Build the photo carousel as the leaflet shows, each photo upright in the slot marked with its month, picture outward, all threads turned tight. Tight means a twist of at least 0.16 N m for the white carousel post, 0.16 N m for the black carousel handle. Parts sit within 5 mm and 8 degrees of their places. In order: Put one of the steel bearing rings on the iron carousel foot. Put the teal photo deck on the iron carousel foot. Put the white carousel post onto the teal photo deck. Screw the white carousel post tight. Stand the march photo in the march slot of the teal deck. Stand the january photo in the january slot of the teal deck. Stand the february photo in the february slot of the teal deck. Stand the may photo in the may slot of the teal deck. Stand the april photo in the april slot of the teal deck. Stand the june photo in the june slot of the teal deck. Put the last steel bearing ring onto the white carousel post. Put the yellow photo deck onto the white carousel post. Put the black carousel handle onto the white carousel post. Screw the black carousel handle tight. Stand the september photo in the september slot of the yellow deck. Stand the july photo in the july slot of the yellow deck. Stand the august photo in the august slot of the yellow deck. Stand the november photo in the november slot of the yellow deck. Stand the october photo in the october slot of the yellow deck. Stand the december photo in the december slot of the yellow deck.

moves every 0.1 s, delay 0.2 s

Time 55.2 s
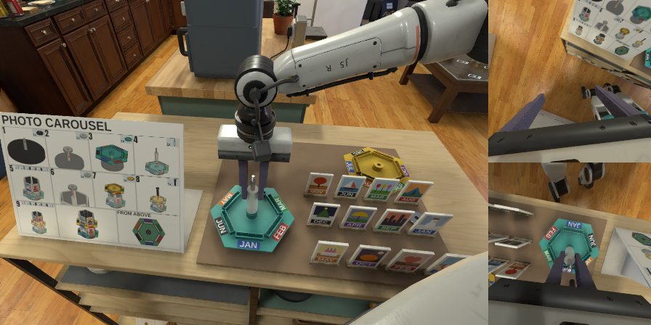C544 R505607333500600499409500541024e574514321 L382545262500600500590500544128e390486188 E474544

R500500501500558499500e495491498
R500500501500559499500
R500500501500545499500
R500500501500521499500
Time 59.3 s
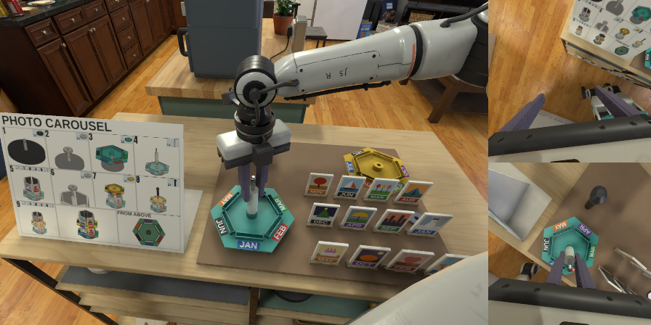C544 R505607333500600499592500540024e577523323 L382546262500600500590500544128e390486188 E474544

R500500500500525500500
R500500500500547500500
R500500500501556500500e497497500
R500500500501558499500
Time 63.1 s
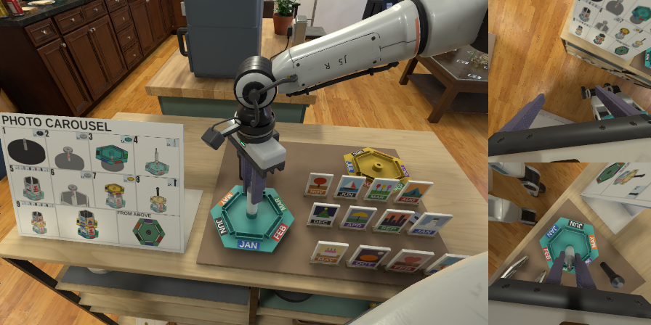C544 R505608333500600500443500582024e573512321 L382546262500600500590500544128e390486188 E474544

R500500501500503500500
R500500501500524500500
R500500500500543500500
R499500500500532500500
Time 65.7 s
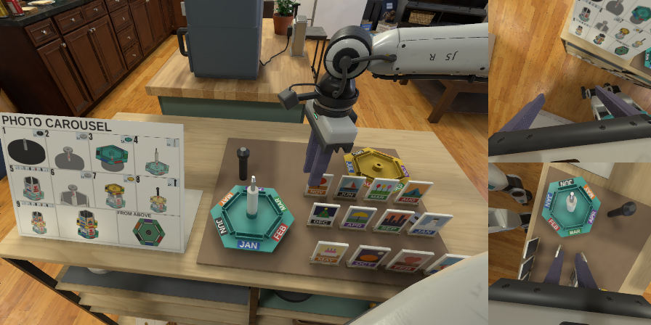C544 R543600340499600500495500600024e609523305 L382546262500600500590500544128e390486188 E474544

R549509510500507499500
R549509509500506499500
R549509509500506499500
R548508509500505499497
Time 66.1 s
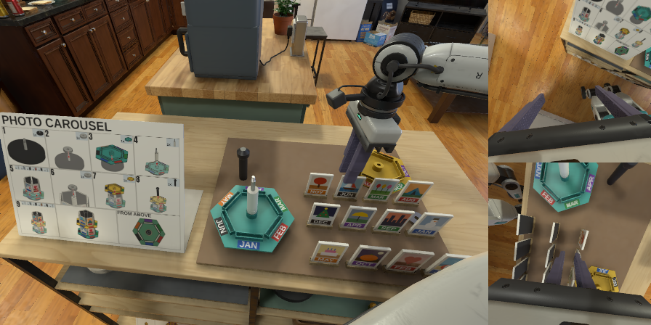C544 R565603344499600500504500600024e620532293 L382546262500600500590500544128e390486188 E474544

R545507509501504499500
R538507507501503499497
R529505505
R519503504500500500497
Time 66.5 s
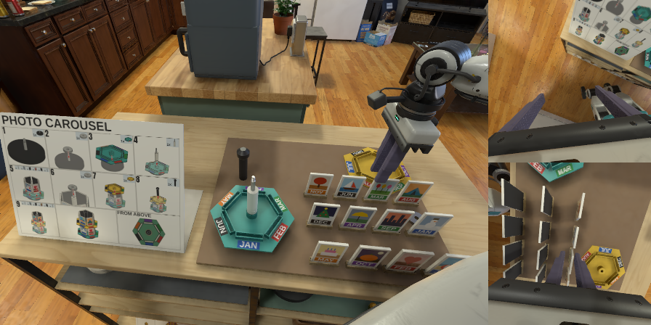C544 R585607348500600500511500599024e625539284 L382546262500600500590500544128e390486188 E474544

hold
hold
R500500500
hold
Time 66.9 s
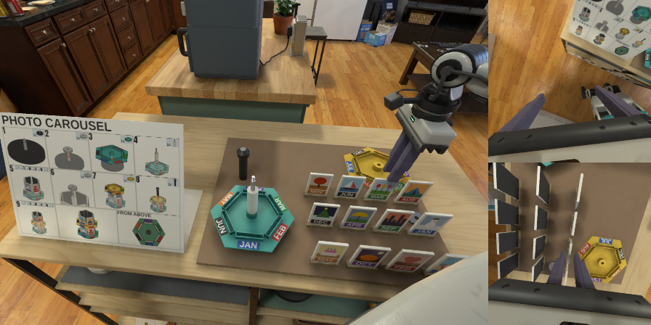C544 R590608349499600500511500599021e626540283 L382546262500600500590500544128e390486188 E474544

hold
hold
R499509500
R499519500
R500521501
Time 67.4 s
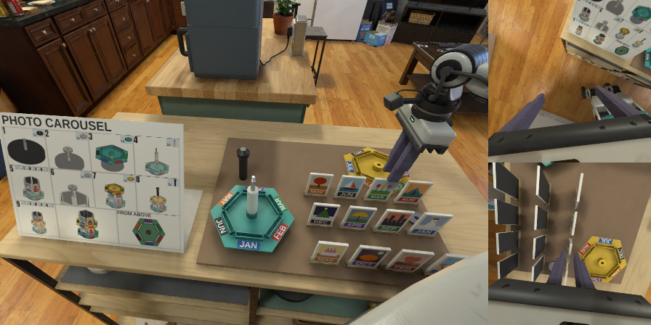C544 R590609349500600500511500599021e626539283 L382546262500600500590500544128e390486188 E474544

R500516501500500500479
R500509500
hold
hold
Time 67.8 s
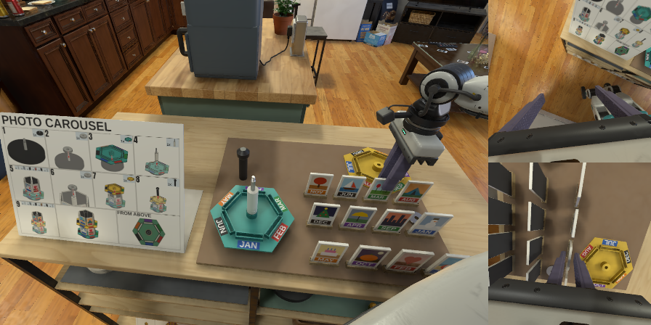C544 R590616349500600500511500599021e626539284 L382546262500600500590500544128e390486188 E474544

hold
hold
R500499500
R500495500
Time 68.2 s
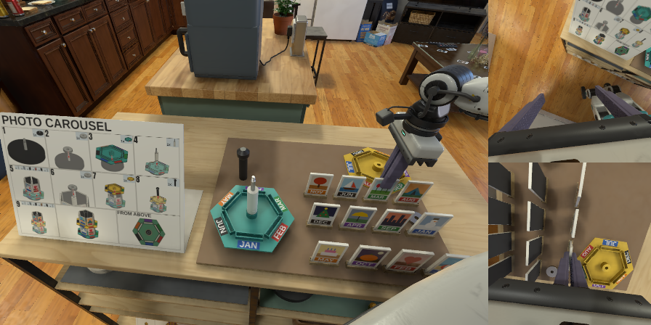C544 R590616349500600500511500599005e626539284 L382546262500600500590500544128e390486188 E474544

R500488500
R500478500
R500469500500499500500
R499457500500494499500
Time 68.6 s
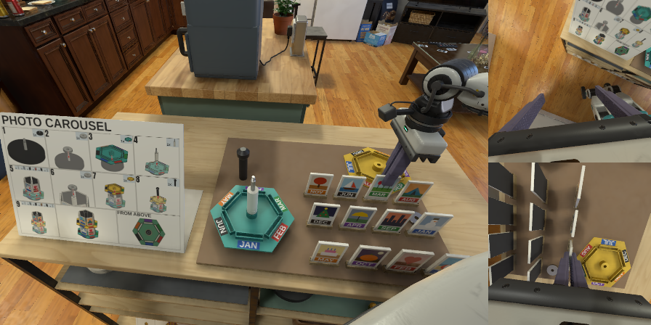C544 R590609349500600500511500599005e626539283 L382546262500600500590500544128e390486188 E474544

R496449499500487499500
R487453498499478500500
R477463497499471500500
R464478495499464500500
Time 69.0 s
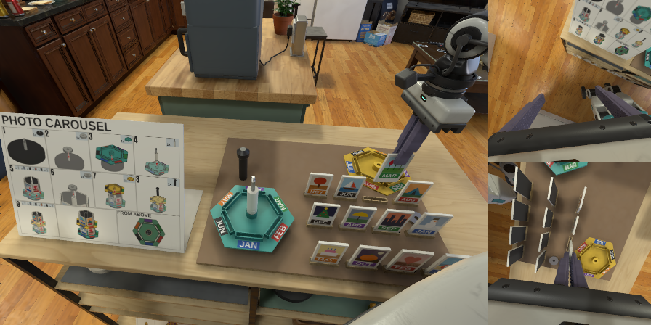C544 R586589348500600500485500599005e625537285 L382546262500600500590500544128e390486188 E474544

R453491493500458500500
R449501493500455500500
R449507493500455500500e483485522
R449509493499455501500e481483522
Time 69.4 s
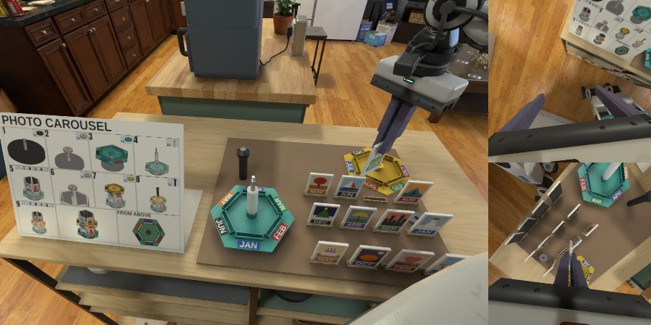C544 R565586345501600500428501570005e620531294 L382546262500600500590500544128e390486188 E474544

R449509493500455501500e478484523
R448509493500455501500e475486524
R448510493500456501500e471488525
R447511493500460501500e468491525
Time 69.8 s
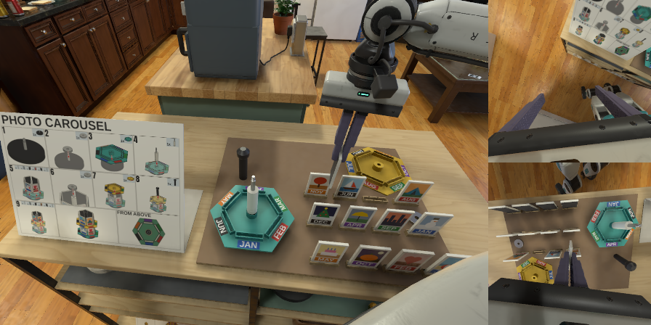C544 R542590342501600500400501507005e609524305 L382545262500600500590500544128e390486188 E474544

R447513494500465501500e463492525
R456517495500476501500e468496520
R469520496500488502500e477500513
R484521498500495502500e489505507
